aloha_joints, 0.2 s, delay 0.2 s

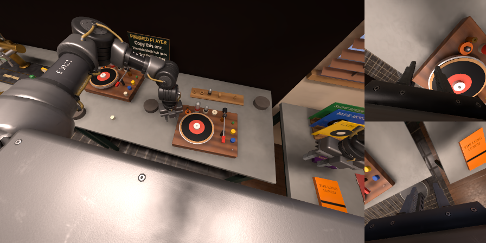R joints 109 72 -120 132 -77 -3 -15, 348 -429 252, 0 1 -100, -29 -96 0, 38. L joints 87 21 -117 105 -64 -10 21, 456 162 132, 0 0 -100, 47 -88 0, 45. Torso joints 873. Base. Camera 115 17 751, 47 12 -87, 25 -97 0
[1.512, 0.360, -2.037, 1.838, -1.114, -0.176, 0.369, 0.41, 1.902, 1.258, -2.092, 2.309, -1.348, -0.057, -0.256, 0.34, 0.873, 0.000, 0.000, 0.000]

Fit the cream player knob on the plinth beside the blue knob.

[1.500, 0.673, -2.124, 1.870, -1.013, -0.218, 0.194, 0.41, 1.901, 1.257, -2.092, 2.309, -1.347, -0.059, -0.255, 0.34, 0.874, 0.000, 0.000, 0.000]
